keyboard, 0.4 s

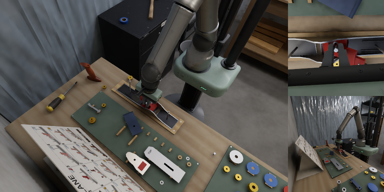R 31 754 487, -5 100 2, -82 -5 56, 10. Base. Camera 1639, 2 82 57, 100 -3 0

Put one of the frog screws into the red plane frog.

> d2 f14 w2 x2
